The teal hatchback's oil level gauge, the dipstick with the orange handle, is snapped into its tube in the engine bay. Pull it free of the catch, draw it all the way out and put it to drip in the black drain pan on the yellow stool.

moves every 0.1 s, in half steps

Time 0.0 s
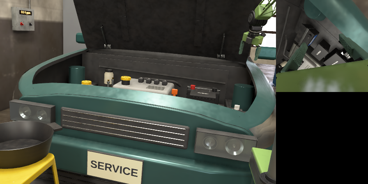C514 R682538669505594534560524424104e673442537

hold
B500499503
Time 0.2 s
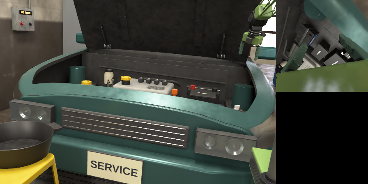C514 R682538669505594534560524424104e673442537

B500497510
B500495520
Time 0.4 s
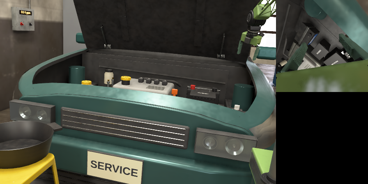C514 R678538669505594534562524425104e672442537

B500493530
B500490540
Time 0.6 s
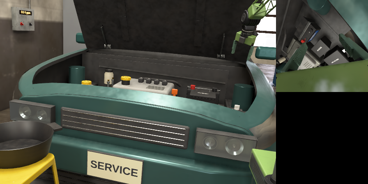C514 R670538669503594534565524427104e668442537

B499487548
B498484556
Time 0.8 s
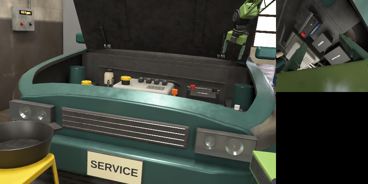C514 R655538668501594534570524432104e663442536

B498483563
B497481569
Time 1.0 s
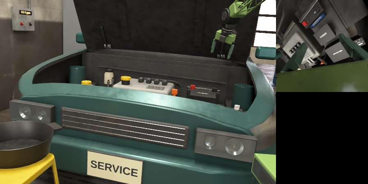C514 R635538664498594534576524439104e656442534

B495480573
B493479576
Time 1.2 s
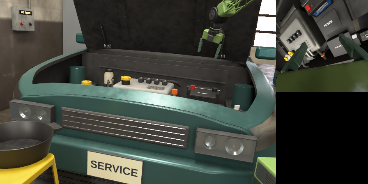C514 R607538655493594534584524450104e647442531

B492479578
B492480579
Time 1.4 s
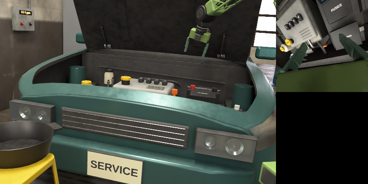C514 R584538643489594532589524461104e639442525

B491480579
B489481577
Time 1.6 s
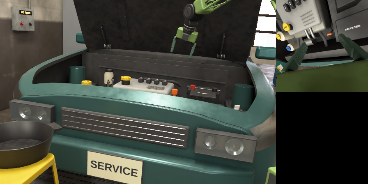C514 R567538633486594531592524469104e631442518

B488483573
B488485568
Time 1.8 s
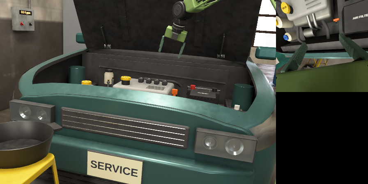C514 R544537612482594529596524482104e624442510

B489487563
B490489556
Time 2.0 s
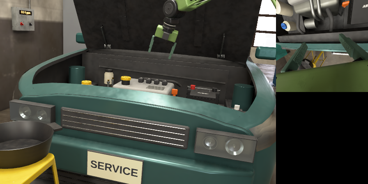C514 R529537596479594527597524492104e619442502

B491491549
B492493540
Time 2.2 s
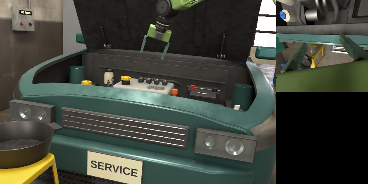C514 R519538584477594526597524499104e616442495

B493495531
B496497521
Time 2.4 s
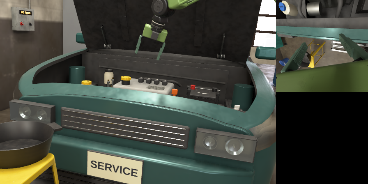C514 R514537575476594525597524503104e614442490

B498498511
hold
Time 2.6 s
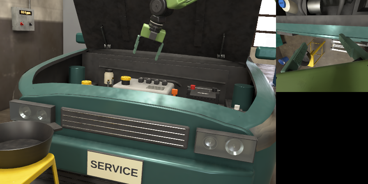C514 R512538573476594525597524504104e613442488

hold
hold
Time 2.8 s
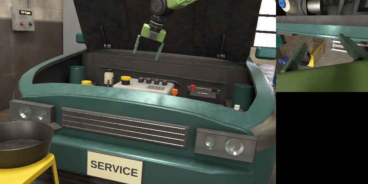C514 R512538573476594524597524504104e613442488

hold
hold
R510508508497518501470
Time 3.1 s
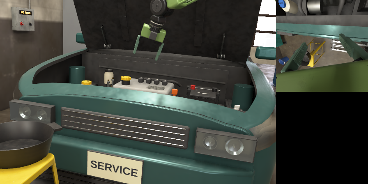C514 R512538573476594524597524504104e613442488

R521518519497538503500
R532526529496554505500
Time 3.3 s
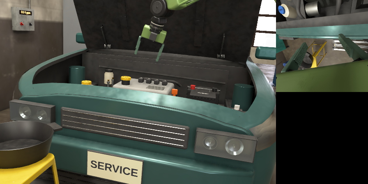C514 R515539575478594526596525490097e613442489

R538530534497564507500
R540530537498568510500
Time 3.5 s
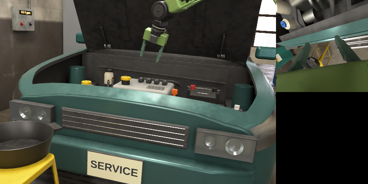C514 R519543579482594530590527467074e613443490

R538530534498568512500
R538530534499566513500
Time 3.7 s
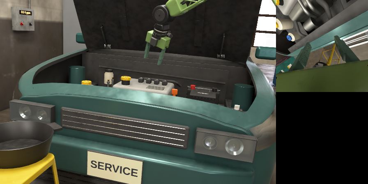C514 R523546583486593533577531445074e613444492

R538530534501566513500
R538530534503566514500
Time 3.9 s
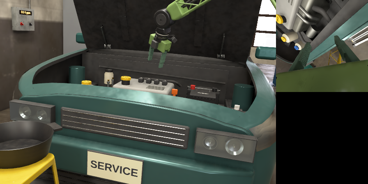C514 R527549586490593536559535427074e613444493

R538532536503566514500
R536532535504566517500
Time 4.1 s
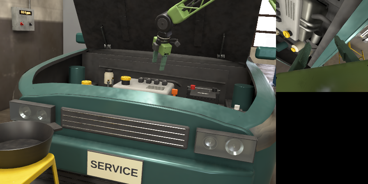C514 R531552589493592539543538418074e613446495

R536532535506566517500
R538530536508564518500
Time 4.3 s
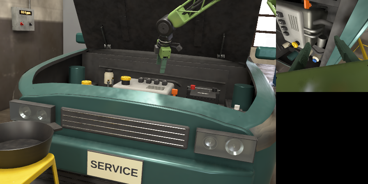C514 R536556594499591542513542410074e612447497

R536532535509562521500
R536532535510562523500
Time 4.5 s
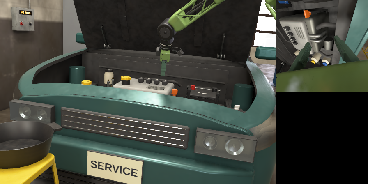C514 R540560598502589545488545412074e612448500

R534532534510562523500
R533534536510562523500
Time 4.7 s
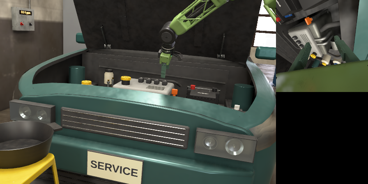C514 R543564602505588548464546419074e612450502

R533534536512560524500
R533534536513558527500
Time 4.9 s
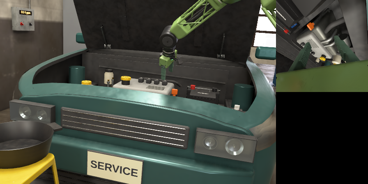C514 R547567606508586550442545432074e611452505

R531534536515558527500
R529534535515558527500
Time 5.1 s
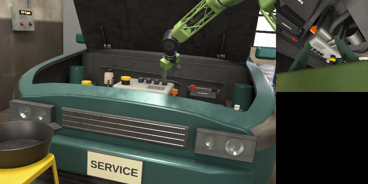C514 R551571610511584553424541449074e611454508

R527536536515556529500
R529536537516554530500
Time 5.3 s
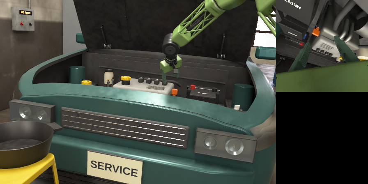C514 R553574613513583554414537464074e610456511

R527538536516554532500
R521538534518552532500
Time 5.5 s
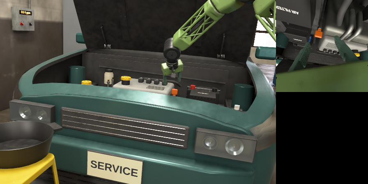C514 R557579618515581557404525490074e610459514

R519536535518548532500
R514534531515544529500
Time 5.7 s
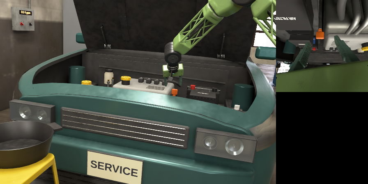C514 R558582621516579559401516505074e609461517

R510524523511532521500
R506516513508520514500
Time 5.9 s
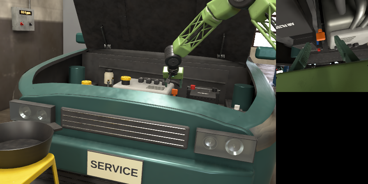C514 R560586624517578560402505521074e608464519

R504508506
hold
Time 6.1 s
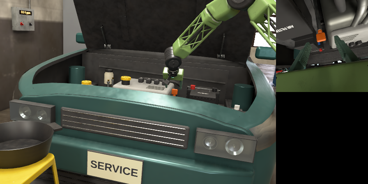C514 R560587626517577561404500527074e608464520

R498498499500500500500
hold
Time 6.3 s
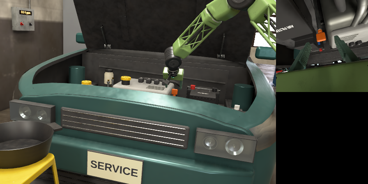C514 R560587626517577561404500527074e608464520

R501502503
R505512508
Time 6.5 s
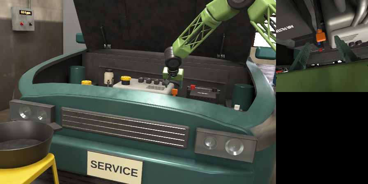C514 R560587626517577561404500527074e608464520

R508522514500500500494
R510528519
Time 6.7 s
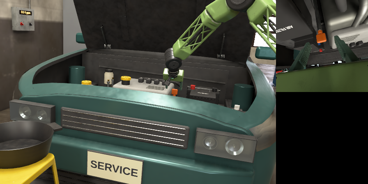C514 R561590627517577561404500527072e608466522

R510530523500500500489
R510532523
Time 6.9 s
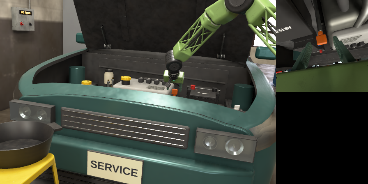C514 R562592629517577561404500527066e607468524

R509528521499500502495
R507518516
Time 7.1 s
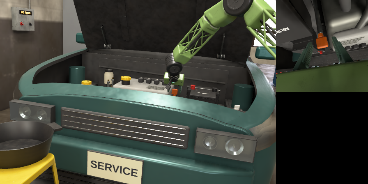C514 R563596632517578561404500527056e607470527

R504514512500500500494
R500510506
